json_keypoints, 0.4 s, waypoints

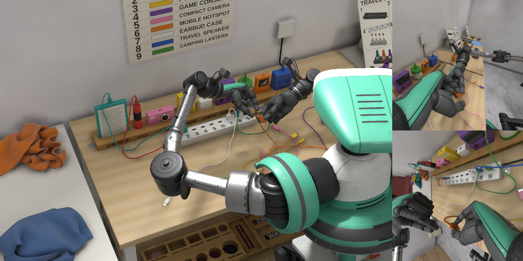R 475 11 161, -57 82 -2, 56 36 -75, 3, tips 15 34 124, 16 60 126, 7 45 63, -11 43 56, -22 42 51. L 473 55 211, -60 -43 -68, -57 82 -1, 11, tips 15 -28 124, 16 -65 125, 7 -44 74, -10 -40 66, -21 -39 60. Base. Camera -653 768 1324, 67 -31 -67, -41 -91 1
{"right": {"points": [542.9, -88.1, 163.6, 468.2, 6.3, 169.7, 481.3, 14.9, 152.2], "thumb": [15.1, 33.8, 124.2], "index": [15.9, 59.7, 125.7], "middle": [6.8, 44.8, 62.6], "ring": [-10.5, 43.3, 55.6], "little": [-22.2, 42.2, 50.9]}, "left": {"points": [545.3, 105.7, 292.2, 464.4, 67.3, 210.9, 482.2, 41.9, 211.1], "thumb": [15.3, -28.2, 124.0], "index": [15.6, -64.9, 125.1], "middle": [6.5, -43.6, 74.4], "ring": [-9.6, -40.2, 66.4], "little": [-21.2, -39.1, 60.1]}, "base": [0.0, 0.0, 0.000]}

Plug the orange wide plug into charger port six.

{"right": {"points": [543.3, -87.5, 162.4, 469.3, 7.2, 168.3, 480.3, 14.7, 153.4], "thumb": [16.8, 45.3, 120.7], "index": [17.4, 47.5, 121.5], "middle": [6.8, 44.8, 62.5], "ring": [-10.3, 42.8, 55.7], "little": [-21.1, 40.4, 51.7]}, "left": {"points": [545.1, 106.1, 291.8, 464.5, 67.9, 210.1, 482.5, 42.6, 210.0], "thumb": [15.2, -27.7, 124.2], "index": [15.3, -64.8, 125.2], "middle": [6.6, -43.6, 73.8], "ring": [-9.7, -39.6, 65.8], "little": [-20.9, -39.8, 59.6]}, "base": [0.1, 0.3, 0.000]}
